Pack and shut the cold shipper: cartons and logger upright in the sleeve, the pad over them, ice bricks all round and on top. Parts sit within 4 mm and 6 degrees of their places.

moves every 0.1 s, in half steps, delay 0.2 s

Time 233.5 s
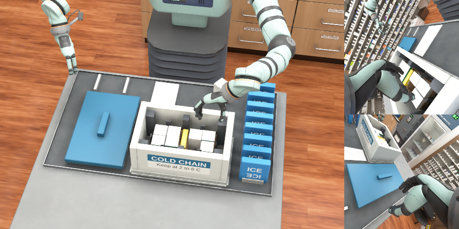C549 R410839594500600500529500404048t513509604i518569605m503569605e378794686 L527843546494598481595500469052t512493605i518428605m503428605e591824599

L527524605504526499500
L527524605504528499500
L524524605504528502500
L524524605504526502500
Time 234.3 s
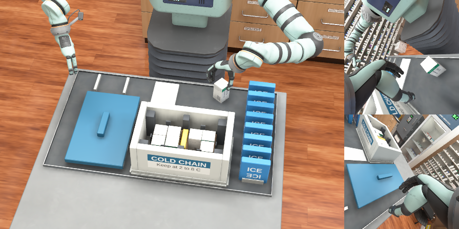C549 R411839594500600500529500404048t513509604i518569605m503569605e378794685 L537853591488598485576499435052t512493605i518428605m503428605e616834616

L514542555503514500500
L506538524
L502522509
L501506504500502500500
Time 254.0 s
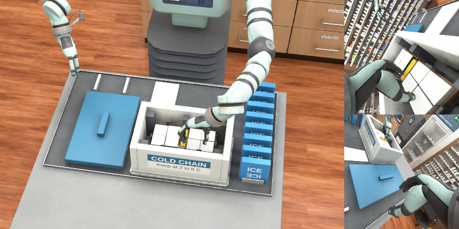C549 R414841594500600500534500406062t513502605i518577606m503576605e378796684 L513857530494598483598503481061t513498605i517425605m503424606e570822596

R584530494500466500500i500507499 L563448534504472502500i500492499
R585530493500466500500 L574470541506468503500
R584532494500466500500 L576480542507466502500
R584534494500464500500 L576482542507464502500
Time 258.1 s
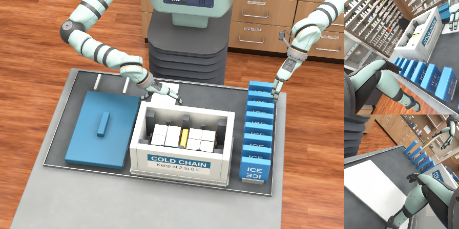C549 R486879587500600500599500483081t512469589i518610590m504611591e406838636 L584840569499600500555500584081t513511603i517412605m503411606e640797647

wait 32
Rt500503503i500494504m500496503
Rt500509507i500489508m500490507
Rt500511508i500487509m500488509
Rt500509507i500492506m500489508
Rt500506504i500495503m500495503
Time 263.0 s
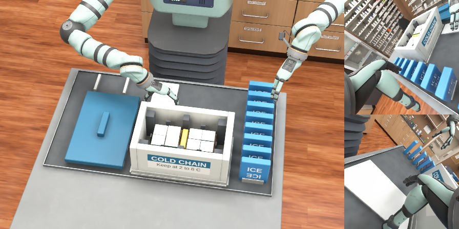C549 R486879587500600500599500483081t513483599i518595601m504595602e406838636 L584840569499600500555500584081t513511603i517412605m503411606e640797647

Rt500501500
R499502501500498500500
R499516501i500501500
R499528501499498499500
R499530501
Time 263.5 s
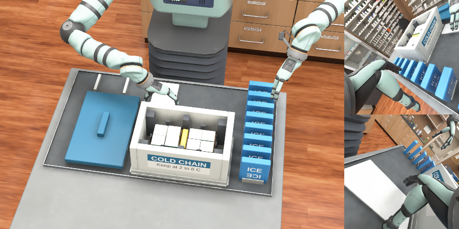C549 R486880587500600500599500484081t513483599i518595600m504596602e407839636 L584840569499600500555500584081t513511603i517412605m503411606e640797647

R499524501
R499512501
hold
R498498504
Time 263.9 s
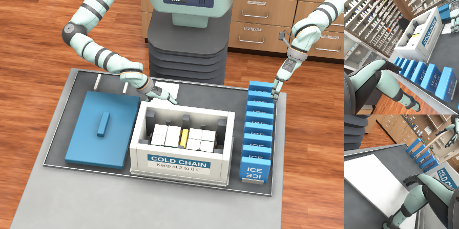C549 R486886587501600500599499484081t513483599i518596600m504596602e407842637 L584840569499600500555500584081t513511603i517412605m503411606e640797647

hold
R499498501
hold
hold
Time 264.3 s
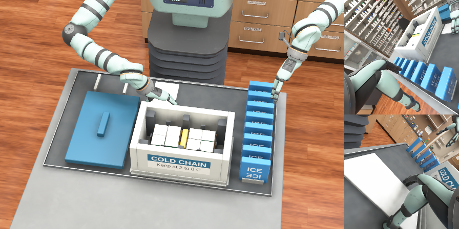C549 R485886587500600499599499484081t513483599i518596600m504596602e407843637 L584840569499600500555500584081t513511603i517412605m503411606e640797647

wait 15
Rt500502502i500496502m500497502
Rt500504503i500495503m500495503
Ri500495503m500495503
Rt500506503i500495503m500494502
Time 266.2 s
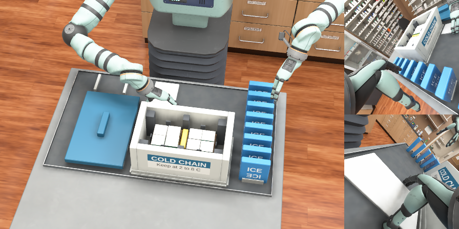C549 R485887587500600499599499484081t513484601i518593602m504594603e407843637 L584840569499600500555500584081t513511603i517412605m503411606e640797647

Rt500507502i500495502m500493501
Rt500506502i500495502m500493501
Rt501500500i500499500
Rt500499500
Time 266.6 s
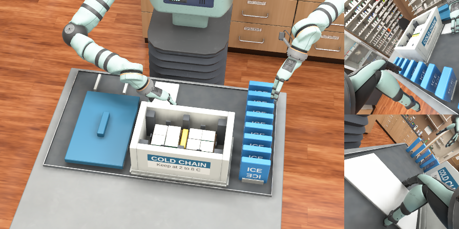C549 R486886587501600499599499484081t513489603i518589604m504590604e407843637 L584840569499600500555500584081t513511603i517412605m503411606e640797647

hold
Ri500501500
Rm500493501
hold
hold
hold
Rm500494501
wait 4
Rt500504502i500498501m500498501
Rt500508503i500496502m500497501
hold
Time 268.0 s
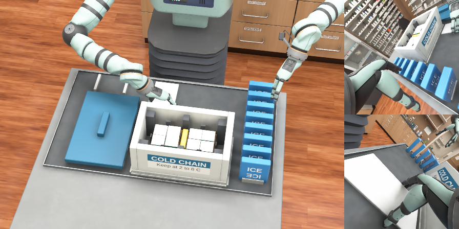C549 R486886587501600499599499484081t513487602i518589604m504588605e407843637 L584840569499600500555500584081t513511603i517412605m503411606e640797647

Ri500496501m500495500
Ri500496501m500494500
hold
Rm500496501
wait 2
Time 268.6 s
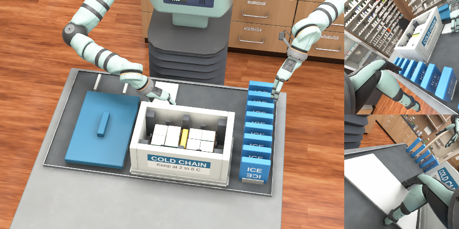C549 R486886587501600499599499484081t513490603i518586605m504586605e407843637 L584840569499600500555500584081t513511603i517412605m503411606e640797647

hold
R497478503
R497450503
R499422501
R499404501
R500394503
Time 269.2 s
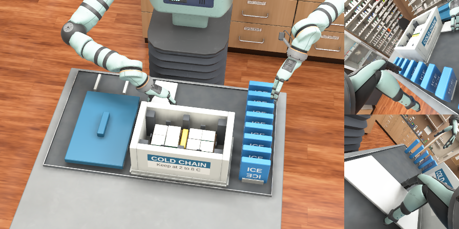C549 R485879587501600499599499484081t513490603i518584606m504584606e406837635 L583840569499600500555500584081t513511603i517412605m503411606e640797647

R500394503
R500396497501504499500
R499404490501512499500t500508502i500499500m500498500
R503438479500522500500
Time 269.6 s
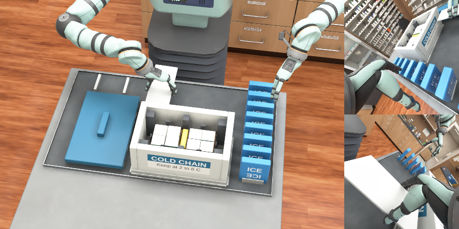C549 R485857587500600499599500484081t513491604i518583606m504583606e404823631 L584840569499600500555500584081t513511603i517412605m503411606e640797647

R507474469500530500500
R509494462500536500500
R509496462500536500500
R508498464500536500500
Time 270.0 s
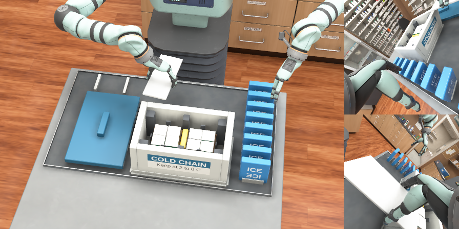C549 R487846581500600500594500466079t512492604i518583606m504583606e406816628 L584840569499600500555500584081t513511603i517412605m503411606e640797647

R508498464499536499500
R508498464497536500500
R508496464497536500500
R508496464500536500500
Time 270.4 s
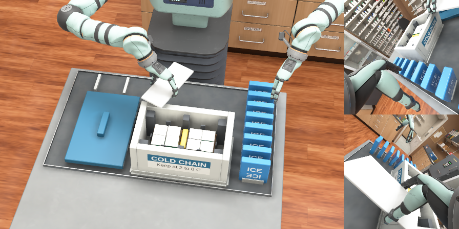C549 R489846572500600500581500441078t512493604i518583606m504583606e410813625 L584840569499600500555500584081t513511603i517412605m503411606e640797647

R508496464500536500500
R508498464499536501500
R506496465497536500500
R508496464499536499500
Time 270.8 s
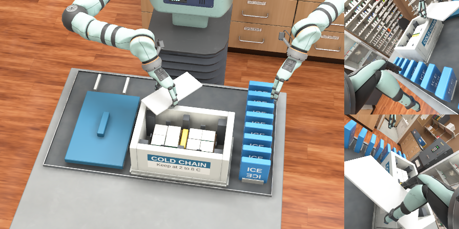C549 R491846564500600500562500421077t512493604i518583606m504582606e416811622 L584840569499600500555500584081t513511603i517412605m503411606e640797647

R508496464500536500500
R508496464499536501500
R506498465499536501500
R508496464497536500500
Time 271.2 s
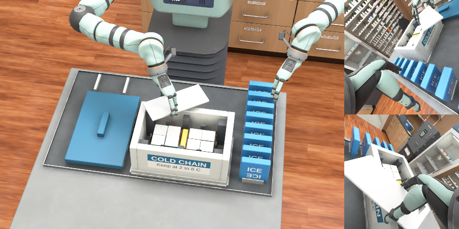C549 R493846555500600500538500407077t512493604i518582606m504582606e424808618 L584840569499600500555500584081t513511603i517412605m503411606e640797647

R509496465499536499500
R509496465500536500500
R509498465499536501500
R507504466499534501500
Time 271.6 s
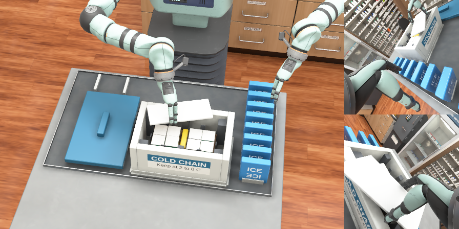C549 R495846546501600500511500401077t512493604i518582606m504582606e434806614 L584840569499600500555500584081t513511603i517412605m503411606e640797647

R506512471500530500500
R502526482500520500500
R499532493497510500500
R497520500
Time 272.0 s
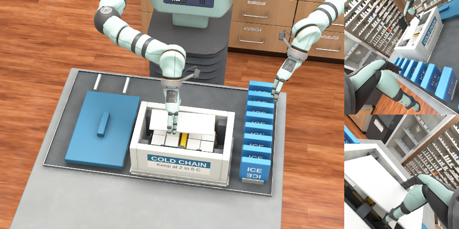C549 R497848539500600501487501401076t512494604i518582606m504582606e445806612 L584840569499600500555500584081t513511603i517412605m503411606e640797647

hold
hold
hold
hold
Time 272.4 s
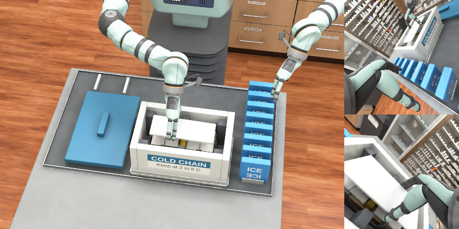C549 R497852538500600500484500401076t512494604i518582606m504582606e445808612 L583840569499600500555500584081t513511603i517412605m503411606e640797647

hold
hold
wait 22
R500502500497500497500
R501506499493498495500
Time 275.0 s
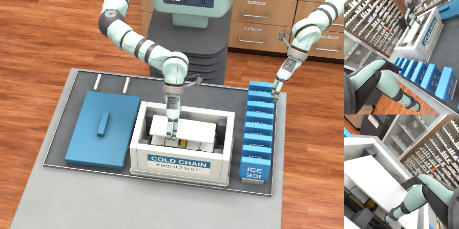C549 R497852538500600500484500401076t512494604i518582606m504582606e445808612 L584840569499600500555500584081t513511603i517412605m503411606e640797647

R500510500493498495500
R499516501
R497526503
R498532504
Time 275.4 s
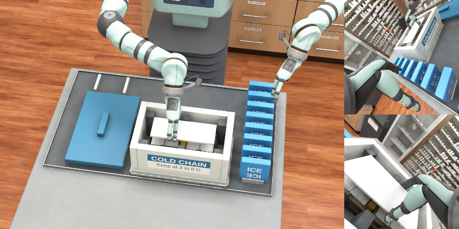C549 R498855537503600496485497401076t512494604i518582606m504582606e444810613 L584840569499600500555500584081t513511603i517412605m503411606e640797647

R500524503
R498516504
R497506503
hold
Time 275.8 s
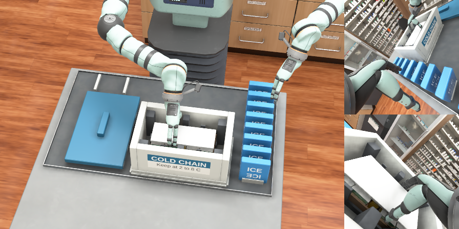C549 R498861537503600496485497401076t512494604i518582606m504582606e444814613 L584840569499600500555500584081t513511603i517412605m503411606e640797647

hold
hold
hold
hold
hold
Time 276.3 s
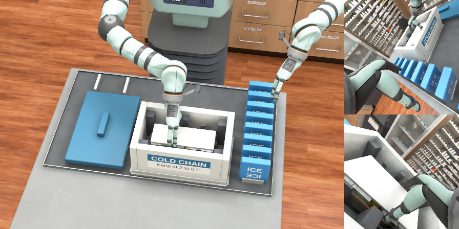C549 R498862537503600496485497401076t512494604i518582606m504582606e444814613 L584840569499600500555500584081t513511603i517412605m503411606e640797647

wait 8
Rt501504501i500499500m500499500
Rt500501500i500500501
Rt500499500i500501500m500501500
Rt500499500i500502500m500502500
Rt500498499i500502499m500503500
R498498504t500498499i500502499m500503500
Rt500495498i500507497m500507499
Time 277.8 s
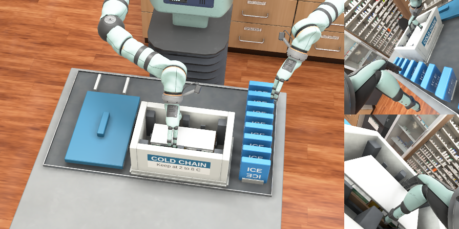C549 R498862537503600496485497401079t513492604i518583606m504584606e444814613 L584840569499600500555500584081t513511603i517412605m503411606e640797647

Rt500492496i500516493m500510497
Ri500519490
Rt500497498i500509495
Rt501500500i500501499
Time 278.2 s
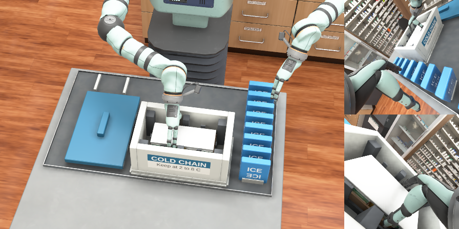C549 R498862537503600496485497401081t513485601i517593602m503593603e444814613 L584840569499600500555500584081t513511603i517412605m503411606e640797647

Rt502501501
hold
Rt499500500i501502499
hold
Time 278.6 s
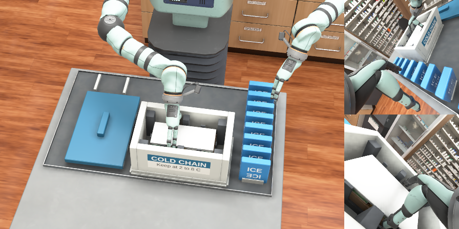C549 R498862537503600496485497401081t514484601i517591603m503595603e444814613 L584840569499600500555500584081t513511603i517412605m503411606e640797647

hold
Ri500503498
Ri500503498
Ri500503498
Ri500503498
Ri500503498
Ri500503498
Ri500503498
Ri500503498
Ri500503498
hold
hold
hold
hold
hold
hold
hold
hold
hold
hold
hold
hold
hold
hold
hold
hold
Ri500503498
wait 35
Ri500502498
hold
hold
hold
hold
hold
hold
hold
hold
Lt500495501m500493498
hold
Lm501493498
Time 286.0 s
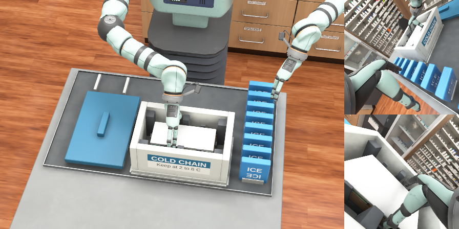C549 R498862537503600496485497401081t513484601i517591603m503595603e444814613 L584840569499600500555500584081t513510603i517412605m503409605e640797647

Lm501493498
Lm500493498
Lm500493497
Lm500493497
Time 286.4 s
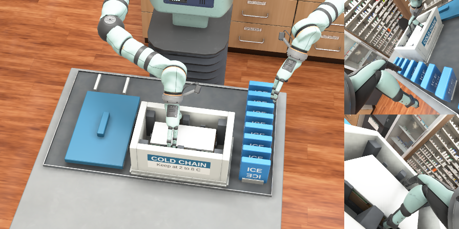C549 R498862537503600496485497401081t513484601i517591603m503595603e444814613 L584840569499600500555500584081t513506604i517412605m504400603e640797647

hold
hold
Li501497499m500498499
Li501507502m500498500
Lt500499501i503507502m500498500
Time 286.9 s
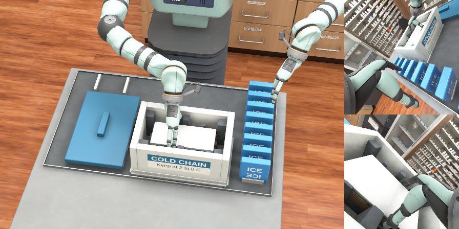C549 R498862537503600496485497401081t513484601i517591603m503595603e444814613 L584840569499600500555500584081t513506604i517412605m504393600e640797647

Lt500498501i503507502m500498500
Lt500499500i503507501m500498499
Li502507501m500497499
Li501507501
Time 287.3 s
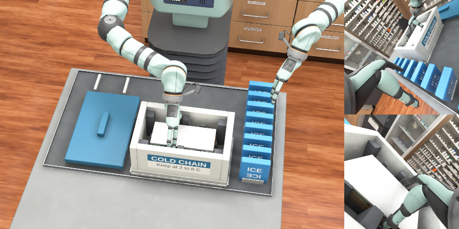C549 R498862537503600496485497401081t513484601i517591603m503595603e444814613 L584840569499600500555500584081t513505605i521420607m504390599e640797647

Li500507501m500498499
Li500507500
Li500507500
Li499507500
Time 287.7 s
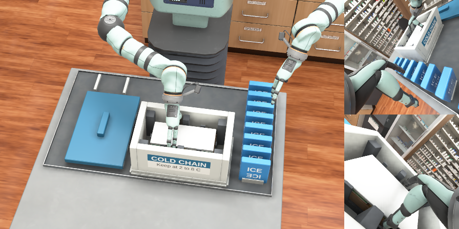C549 R498862537503600496485497401081t513484601i517592603m503595603e444814613 L584840569499600500555500584081t513505604i522429608m504387598e640797647

Lt500501500i499507500
R499494501 L498496504500502500500i499507499
R499476501 L497498508499508499500i499507499
R498456504 L496500514497514497500i499507499
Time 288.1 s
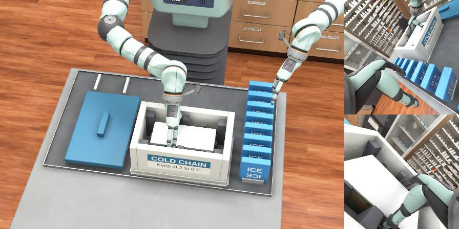C549 R498862537503600496485497401081t513484601i517592603m503595603e444814613 L584840569499600500555500583081t513506604i521438607m504387598e640797647

R491442508 L497504521497524497500i499507499
R482436516500498500500 L496506525497530497500i499507498
R454446533501494501500 L494508529496532496500i499507498
R427462550501490501500 L494508529496534496500i499507498
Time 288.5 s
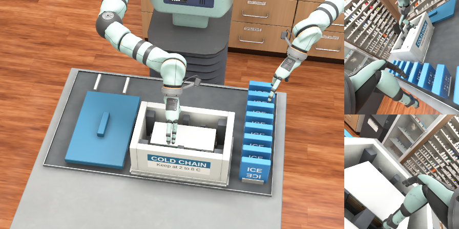C549 R496851538503600496486496401081t513484601i517592603m503595603e441808613 L583841572501600498568500573077t513506604i519446606m504387598e641796649

R412474558501488501500e396484534 L493506528496534496500i499506498
R411480559503486500500e399486543 L493506528497534497500i499506498
R411484559503486500500 L496508528497534497500i499506497
R412484561503488500500 L499510528496534496500i499506497e501496504
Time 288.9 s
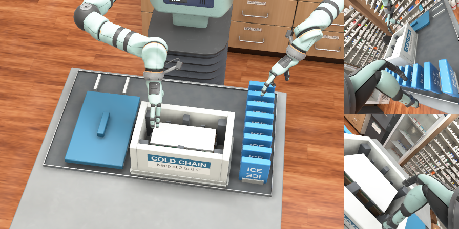C549 R481845548502600496493496400081t513484601i517592603m503595603e425805617 L582843577503600495583500556073t513506604i518453604m504387598e641794651

R412482561503488503500 L497508530496534496500i500506497
R412482561503486503500 L496506531496534496500i500506497
R411484559503486500500 L496508531497534497500i499506497
R409484560503488500500 L497508530497534497500i499506496
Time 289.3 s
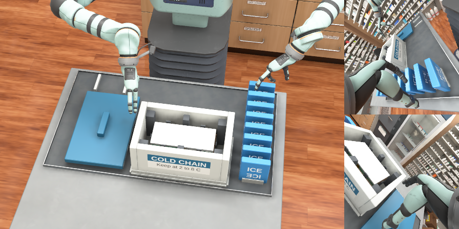C549 R460841562501600497504497400081t513484601i517593603m503595603e400802634 L581846583504599490595499530069t513506604i518462600m504387598e641792653

R409484560503488500500 L497508530496534496500i499505496
R411482559503488500500 L497508530496534496500
R411482559501488501500 L499508528496534496500i500503497
R413484559503486503500 L499508528496534496500i499502498
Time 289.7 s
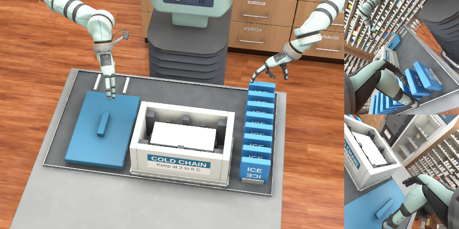C549 R441838574502600498514498401081t513484601i517593603m503595603e386799653 L580849589504599486600496504066t513506604i517468595m504387598e641794653

R413482559504486502500 L497508527497532497500i500502498
R412484558503488500500 L497512524497530497500i500501498
R416492557501488501500 L499520520497520497500i500501498
R425502551501490501500 L499526511500510497500i500501498
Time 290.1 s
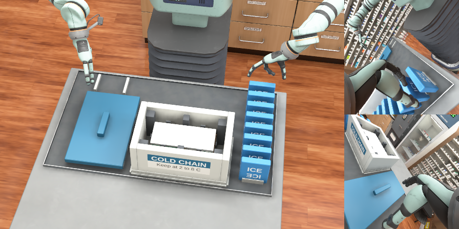C549 R422835587501600499523499403081t513484601i517593603m503595603e380794674 L579851594503598483598494479065t513506604i516470593m504387598e642797653

R452516533501494501500 L500516506i500501498
R478528514501496501500 Li500501498
R494520505 L501498501500500500500i500501498
L501498501i500501498
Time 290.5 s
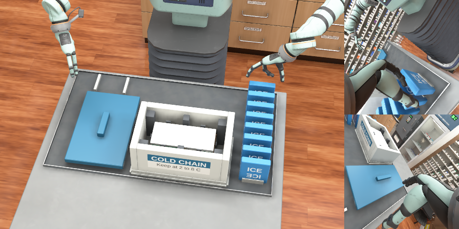C549 R410838594500600500529500404081t513484601i517593603m503595603e379790685 L579855595503598482597493475064t513506604i516472590m504387598e642801652

Li500501498
Li500501498
R500498503 Li500501498
Li500501498
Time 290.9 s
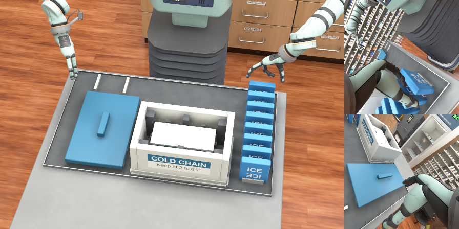C549 R410839594500600500529500404081t513484601i517593603m503595603e379790686 L579855595503598482596493475064t513506604i516473588m504387598e642800652

L501498501i500501498
L503498500
Li500500498
Li500500498
hold
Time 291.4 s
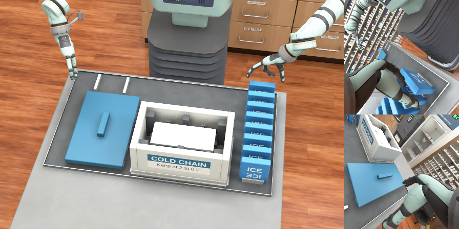C549 R410839594500600500529500404081t513484601i517593603m503595603e379790685 L580855595503598483596493475063t513506604i516474585m504387598e642801652

Li500501498
Li500501498
hold
Li500500498
hold
Li500500498
Li500500498
hold
Li500500498
Li500500498
Li500500498
Li500500498
Li500500498
Li500500498
Li500500498
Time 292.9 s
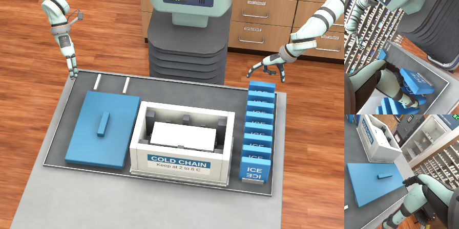C549 R410839594500600500529500404081t513484601i517593603m503595603e379790685 L580855595503598483596493475062t513506604i516475575m504387598e642801652

L500506503499500501500i500500497
L498522504i500500497
L498532504499502501500i500500497
L500532503i500499497
L501522501i500499497
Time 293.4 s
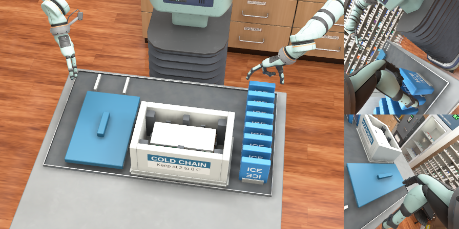C549 R410839594500600500529500404081t513484601i517593603m503595603e379790685 L579860595502598482596493474063t513506604i516475571m504387598e643804652

L500508503i500499497
L500500503i500499497
Li500499497
Li500499497
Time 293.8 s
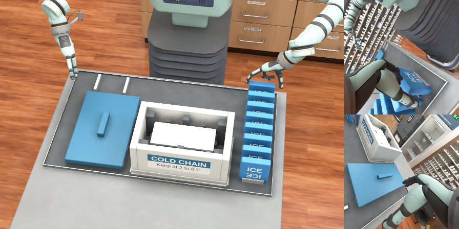C549 R410839594500600500529500404081t513484601i517593603m503595603e379790685 L579863595502598482596493474063t513506604i516473566m504387598e643807652

Li500499497
Li500499497
Li500499497
hold
Lt499490501i500499498m500510506
Lt498480502
Lt499480501m499511505
Lt500484500m499511504
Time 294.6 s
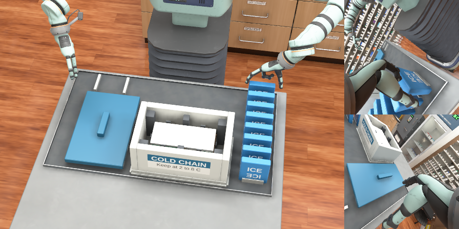C549 R410839594500600500529500404081t513484601i517593603m503595603e379790685 L579863595502598482596493474058t513501605i516471561m504390600e643807652

Lt500484499m499511504
Lt499480499
Lt498480498
Lt498479498
